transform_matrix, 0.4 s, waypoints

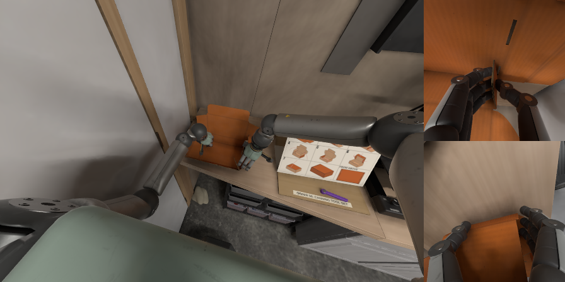R 585 -59 66, 18 9 -98, -93 33 -15, 91, tips 0 -53 146, 23 54 148, 0 56 148, -23 55 147. L 657 200 47, 49 2 -87, -6 100 -1, 0, tips 0 8 144, 23 -9 147, 0 -6 147, -23 -3 144. Base. Camera 126 20 716, 62 17 -76, 26 -97 0
right matrix: -0.316 -0.931 0.184 0.585 -0.938 0.335 0.086 -0.059 -0.141 -0.145 -0.979 0.066; gripper: 0.091; thumb: 0.000 -0.053 0.146; index: 0.023 0.054 0.148; middle: 0.000 0.056 0.148; ring: -0.023 0.055 0.147
left matrix: -0.872 -0.059 0.487 0.657 -0.059 0.998 0.016 0.200 -0.487 -0.014 -0.873 0.047; gripper: 0.000; thumb: 0.000 0.008 0.144; index: 0.023 -0.009 0.147; middle: 0.000 -0.006 0.147; ring: -0.023 -0.003 0.144
base: 0.000 0.000 0.000

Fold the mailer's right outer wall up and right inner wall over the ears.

right matrix: -0.243 -0.956 0.161 0.586 -0.962 0.259 0.087 -0.063 -0.125 -0.134 -0.983 0.065; ring: -0.023 0.056 0.147
left matrix: -0.883 -0.051 0.467 0.655 -0.048 0.999 0.017 0.198 -0.467 -0.008 -0.884 0.032; thumb: 0.000 -0.021 0.126; index: 0.023 0.007 0.139; middle: 0.000 0.013 0.138; ring: -0.023 0.007 0.140
